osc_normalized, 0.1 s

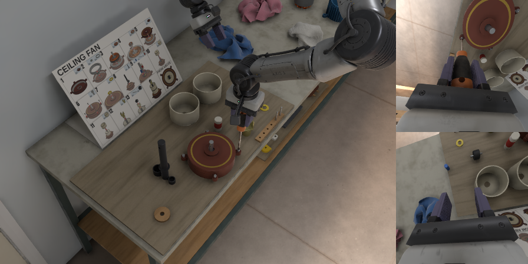R 210 4 179, -33 58 -75, 87 50 0, 50. L 260 392 206, 0 1 -100, 68 -73 0, 33. Base. Camera 615 1105 1105, -19 -60 -78, -96 30 0

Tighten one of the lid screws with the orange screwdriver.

[0.000, 0.000, 0.000, 0.000, 0.000, 0.000, -0.06, -0.002, -0.001, -0.001, 0.003, 0.006, 0.330, 1.00, 0.000, 0.000, 0.000]
